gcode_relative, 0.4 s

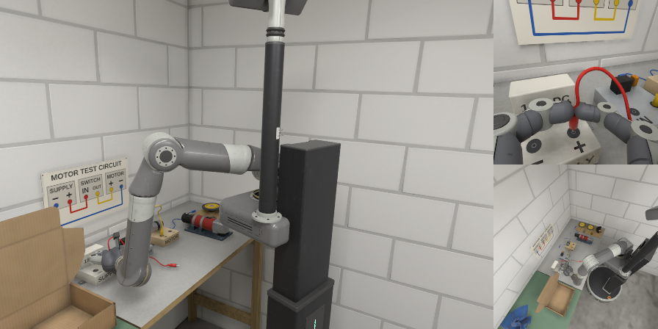R 505 412 952, 98 -10 -17, -10 -99 -2, 0, tips 0 -14 157, 30 126 155, 0 9 160, -30 123 158. Base. Camera -651 848 1561, 69 -69 -22, -71 -71 3

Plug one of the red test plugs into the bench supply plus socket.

G91 G1 X2.5 Y-0.3 Z-9.4
